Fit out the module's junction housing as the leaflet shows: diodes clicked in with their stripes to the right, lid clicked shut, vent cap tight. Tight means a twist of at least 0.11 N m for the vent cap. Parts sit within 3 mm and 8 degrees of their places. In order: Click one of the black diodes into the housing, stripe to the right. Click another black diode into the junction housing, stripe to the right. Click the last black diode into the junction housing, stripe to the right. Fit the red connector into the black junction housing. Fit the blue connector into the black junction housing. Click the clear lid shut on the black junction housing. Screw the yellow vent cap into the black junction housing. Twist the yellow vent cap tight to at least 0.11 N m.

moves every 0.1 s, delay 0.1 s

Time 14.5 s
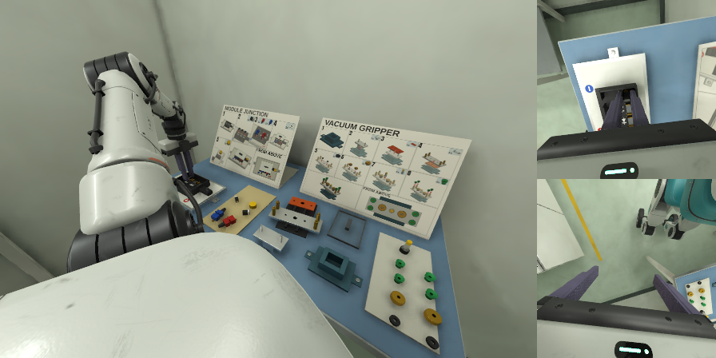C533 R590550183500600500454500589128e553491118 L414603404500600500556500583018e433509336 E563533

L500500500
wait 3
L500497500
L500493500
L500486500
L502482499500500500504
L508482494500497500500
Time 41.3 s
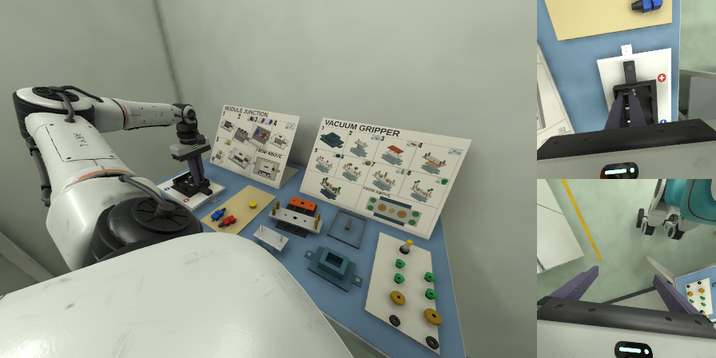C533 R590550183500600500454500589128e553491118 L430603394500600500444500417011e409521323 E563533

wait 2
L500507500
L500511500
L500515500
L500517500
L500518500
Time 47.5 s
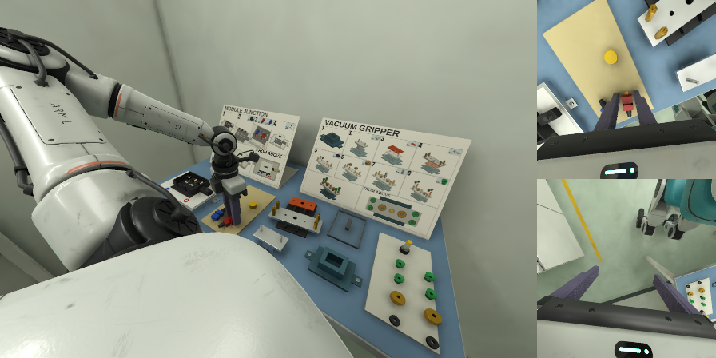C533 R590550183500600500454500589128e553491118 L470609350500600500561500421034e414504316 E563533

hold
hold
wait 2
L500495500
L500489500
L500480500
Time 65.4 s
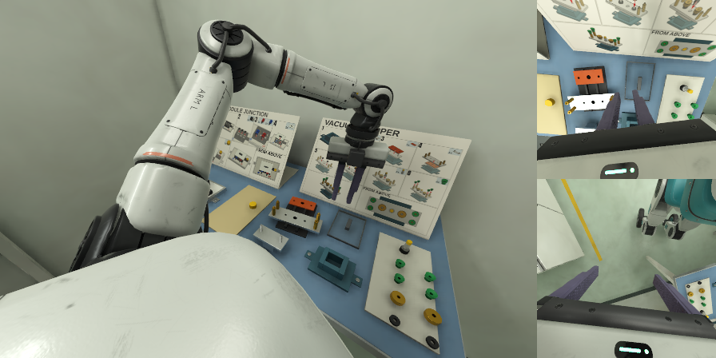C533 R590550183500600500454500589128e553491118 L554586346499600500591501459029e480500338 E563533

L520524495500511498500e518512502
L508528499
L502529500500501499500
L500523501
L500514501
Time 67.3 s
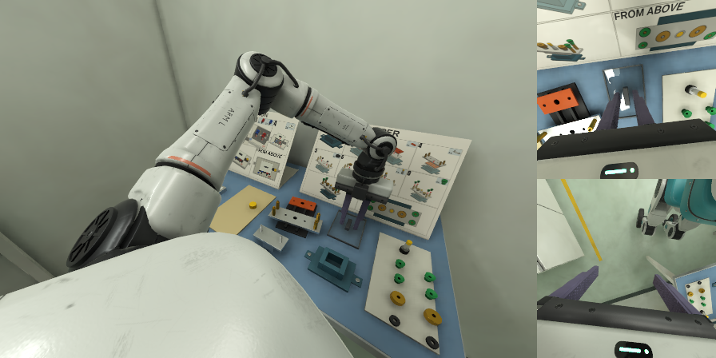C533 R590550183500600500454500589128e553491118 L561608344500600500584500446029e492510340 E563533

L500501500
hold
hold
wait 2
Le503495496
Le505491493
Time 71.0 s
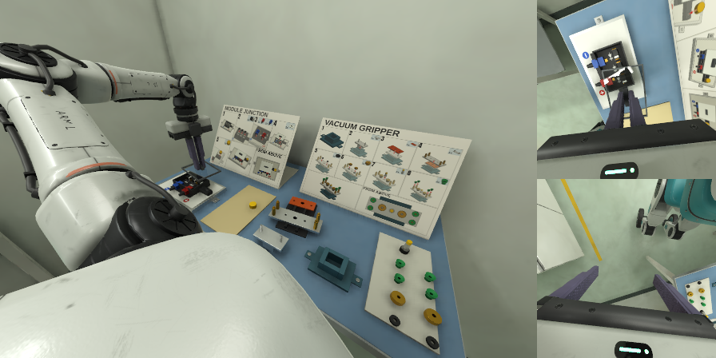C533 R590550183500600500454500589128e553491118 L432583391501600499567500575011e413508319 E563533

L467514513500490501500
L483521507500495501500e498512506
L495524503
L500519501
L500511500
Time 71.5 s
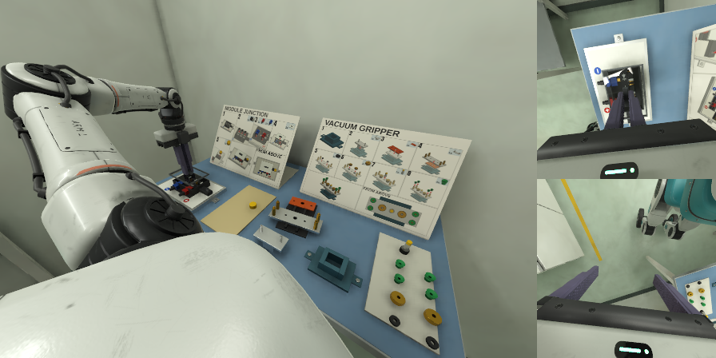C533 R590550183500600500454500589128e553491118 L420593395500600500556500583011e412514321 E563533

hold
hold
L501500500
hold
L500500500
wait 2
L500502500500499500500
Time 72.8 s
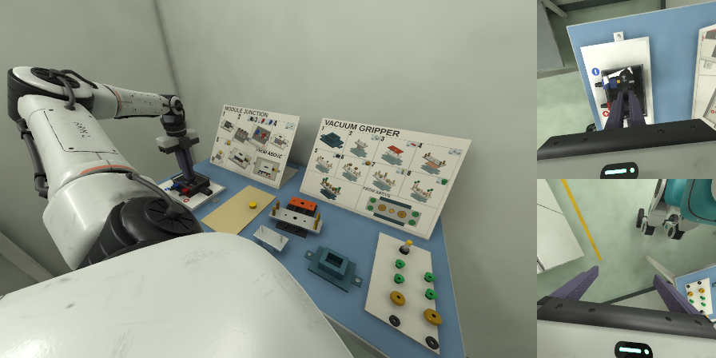C533 R590550183500600500454500589128e553491118 L419598396500600500556500583011e412515322 E563533

L500505500
L500505500
L500503500
hold
hold
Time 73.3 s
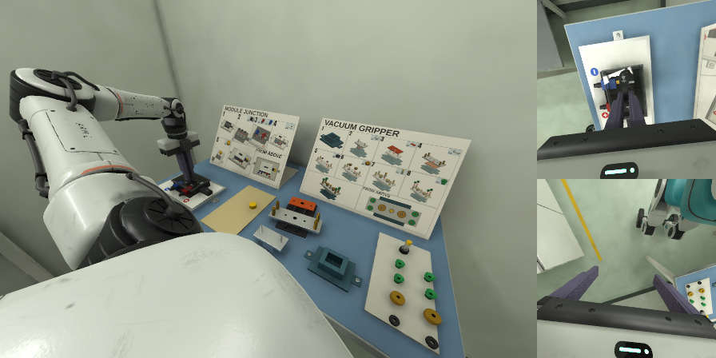C533 R590551183500600500454500589128e553491118 L420599396500600500556500583011e412515323 E563533

L500506500
L500510500
L500513500
L500516500
hold
hold
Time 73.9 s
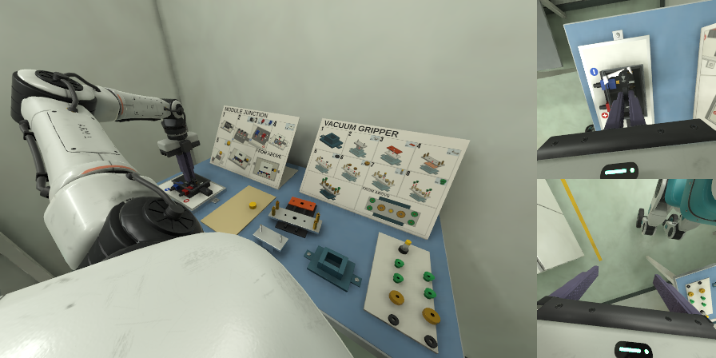C533 R590551183500600500454499589128e553491119 L419599396500600501556499583011e411516324 E563533

L499516500
hold
L499515500
L499509500
L499503500
L499500500
L499498500
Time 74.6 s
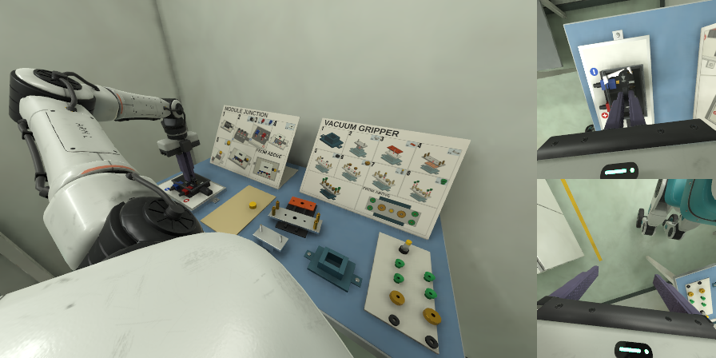C533 R590551183500600500454500589128e553491118 L420599396500600501556499583011e412515323 E563533

L499497500
hold
hold
L499499500
L500500500500500500511
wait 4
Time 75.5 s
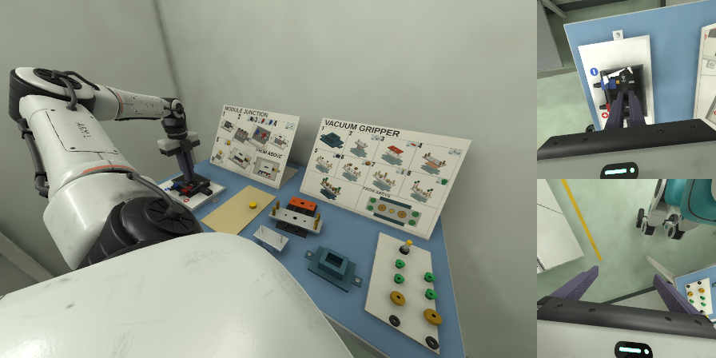C533 R590550183500600500454500589128e553491118 L420599395500600500556500583011e412515322 E563533

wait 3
L500499500
L500497500
L500493500
L501491500500500500514
L506491498
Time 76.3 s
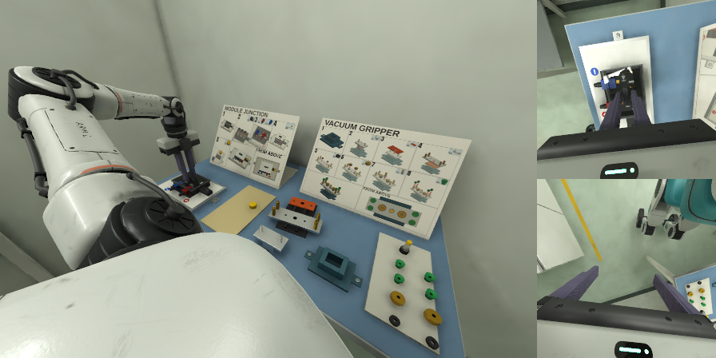C533 R590550183500600500454500589128e553491118 L420598395500600500556500583022e412515322 E563533

L514491494
L528494487e498493493
L542497481e498492492
L551499477
L556500475
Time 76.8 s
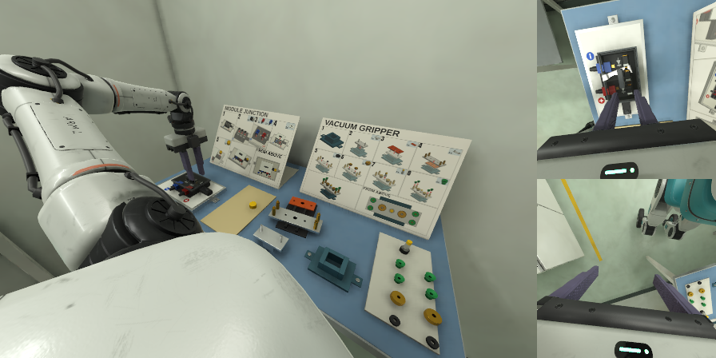C533 R590550183500600500454500589128e553491118 L432594390500600501556500583036e412511319 E563533

L557500474499499500500
L557500474
L558501473
L557501474e510502512
L553503476e511506515
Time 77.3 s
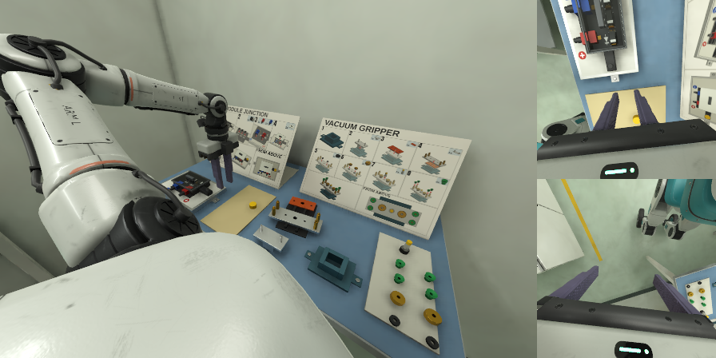C533 R590550183500600500454500589128e553491118 L465594375499600500555500584036e418506322 E563533

L547506479e512508517
L533513485
L519518491
L508517497500499499500
L502512499
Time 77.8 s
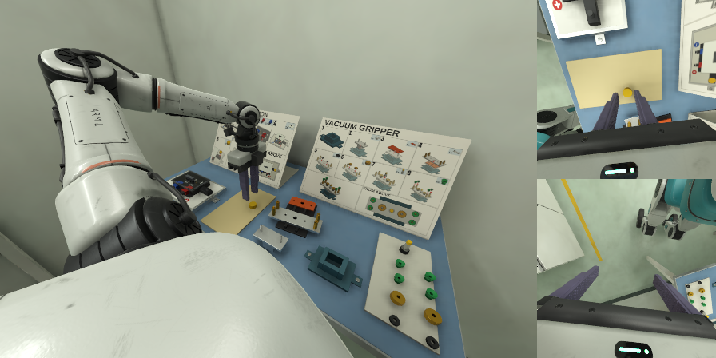C533 R590550183500600500454500589128e553491118 L484600367499600500555500584036e423510330 E563533

L500506500500500499500
hold
hold
hold
hold
hold
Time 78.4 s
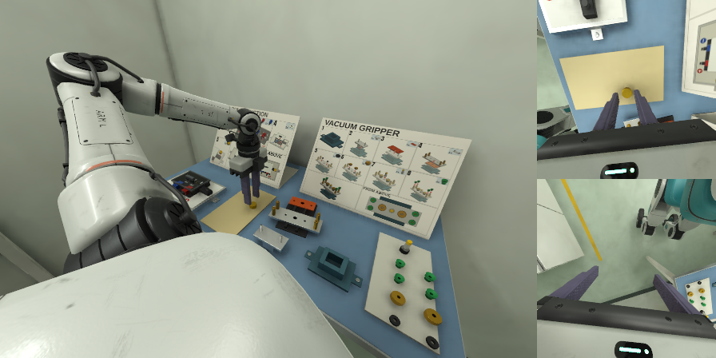C533 R590550183500600500454500589128e553491118 L484602367500600500554500584036e423510330 E563533

hold
L501504501
L501509501
L501513500
L500515500
L500513500
L500509500500500500464
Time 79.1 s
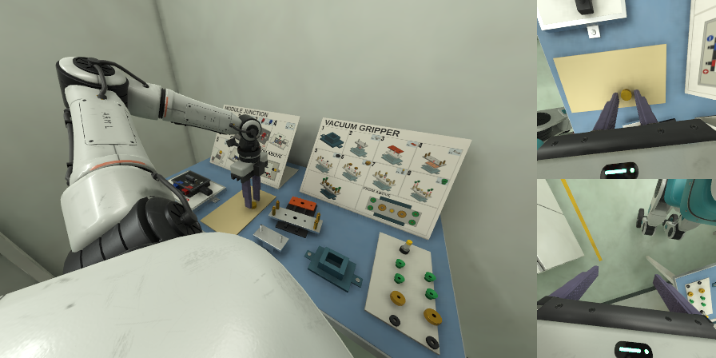C533 R590550183500600500454500589128e553491118 L484608367500600500554500584036e424512332 E563533

hold
L500501500
hold
hold
hold
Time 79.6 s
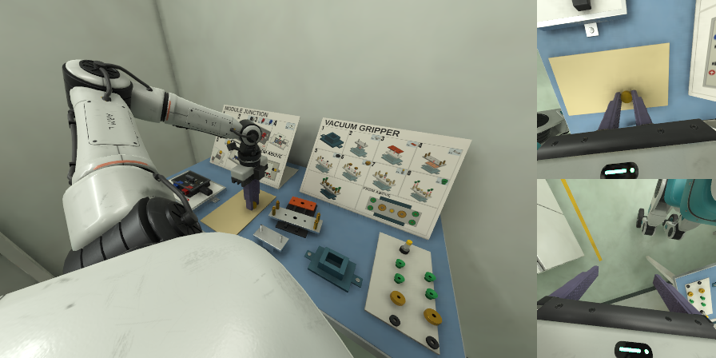C533 R590550183500600500454500589128e553491118 L484609367500600500554500584024e424512332 E563533

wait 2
L500495500
L500489500
L500481500
L499474500500499500500
L493472503500495500500
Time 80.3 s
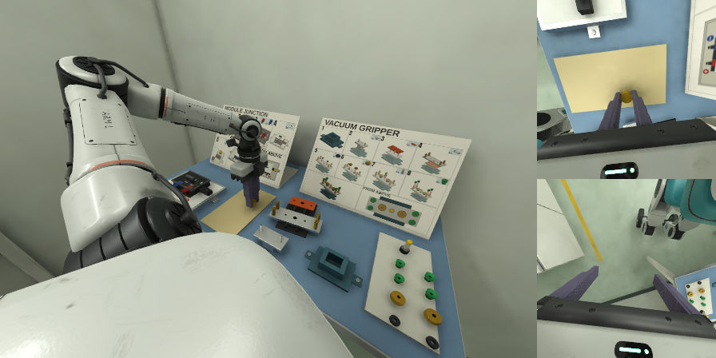C533 R590550183500600500454500589128e553491118 L484603367500600500554500584024e423510330 E563533

L484476506499489500500
L468484511499479500500
L454492515500469500500
L445497518500462500500e487488478
L441499520500460501500e490492483
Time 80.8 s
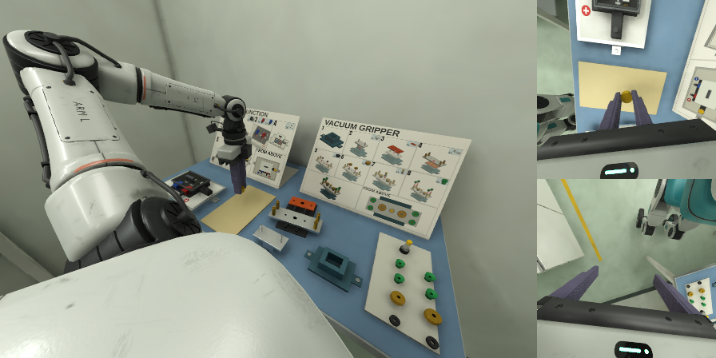C533 R590550183500600500454500589128e553491118 L471594371501600500526500596024e419503322 E563533

L442501520500461501500e494494487
L448502518500464501500e497496492
L461504513500474501500
L476507508500484501500
L489508504501492501500
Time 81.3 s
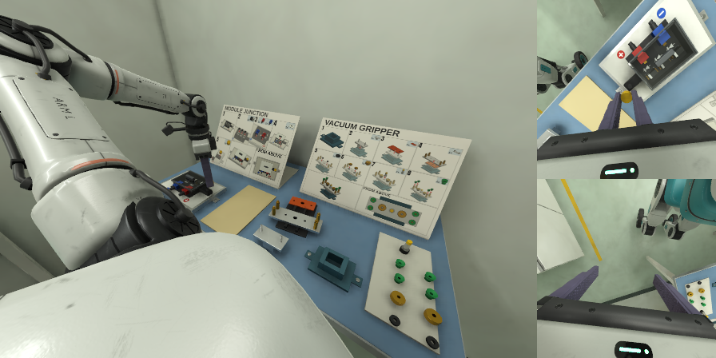C533 R590550183500600500454500589128e553491118 L443595381501600499461501592024e415501316 E563533

L497506501
hold
hold
hold
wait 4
L500502500
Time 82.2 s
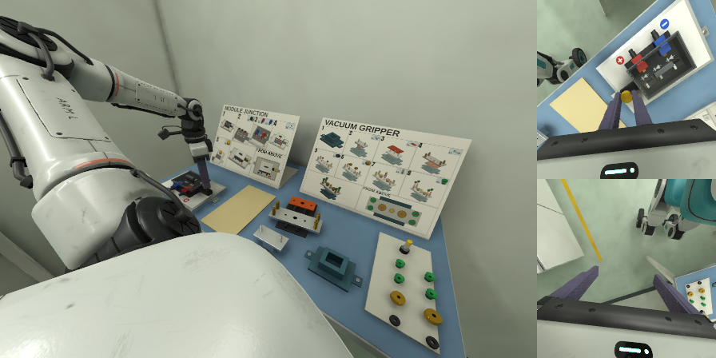C533 R590550183500600500454500589128e553491118 L440597382500600500454500589024e415501316 E563533

L500504500
L500506500
L500506500
L500505500
L500505500
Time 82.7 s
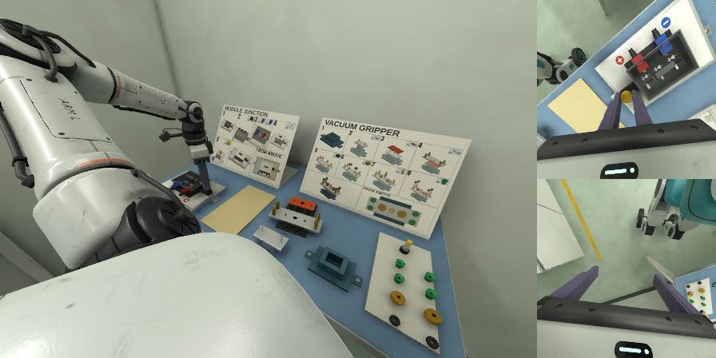C533 R590550183500600500454500589128e553491118 L440599382500600500455500589024e416502317 E563533

L500505500
L500507500
hold
hold
L500503501500523500500
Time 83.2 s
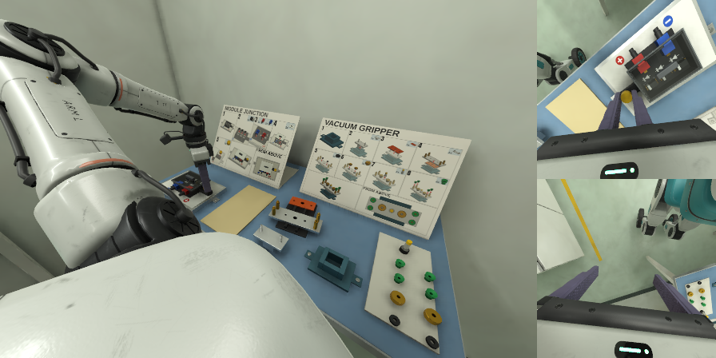C533 R590550183500600500454500589128e553491118 L440601382500600500454500589024e416503318 E563533

L500503501500546500500
L500503501500554500500e488515499
L500503501500555500500
L500503500500555500500
L500503500500555500500
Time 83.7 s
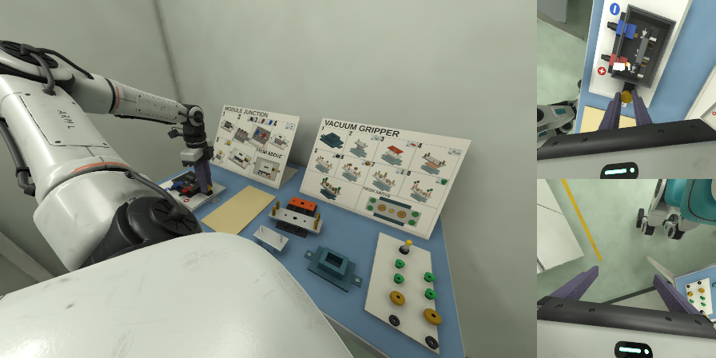C533 R590551183500600500454500589128e553491118 L440601382500600500536500593024e411509317 E563533

L500503500500555500500e492514499
L500503500500555500500
L500503500500555500500
L500503500500555500500
L500503500500555501500e495511500
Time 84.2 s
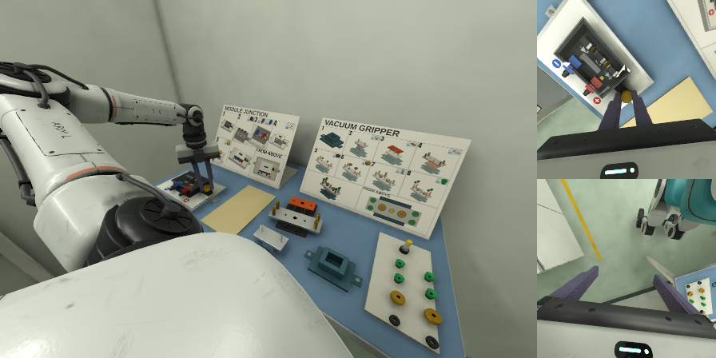C533 R590550183500600500454500589128e553491118 L440601382500600500596500528024e408514317 E563533

L500503500500555501500
L500503500500556500500
L500503500500556500500e496510500
L500503500500555500500
L500502500500555500500
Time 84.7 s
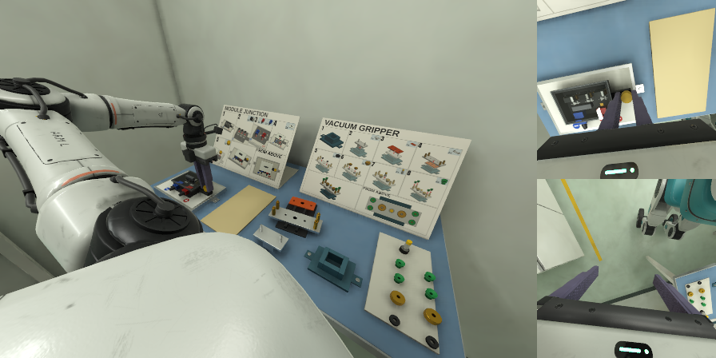C533 R590550183500600500454500589128e553491118 L440601382500600500574500433024e406519317 E563533

L499502500500555500500e496509499
L499502500500555500500
L499502500501555500500
L499501500501555500500
L499501500500555500500e497509499
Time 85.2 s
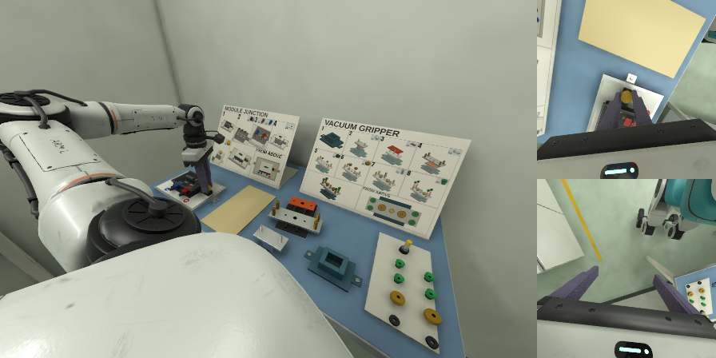C533 R590550183500600500454500589128e553491118 L440601382500600500481500402024e404523317 E563533

L499501500500555500500
L499501500500555500500
L499500500500555500500
L499500500501555500500e498507500
L499500500501551500500
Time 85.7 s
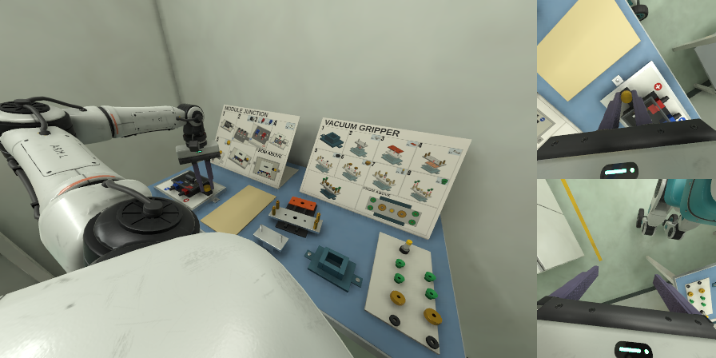C533 R590550183500600500454500589128e553491118 L440601381500600500403500475024e403526316 E563533

L499500500500531500500
L499500500500511500500
hold
hold
L500500500500500500510
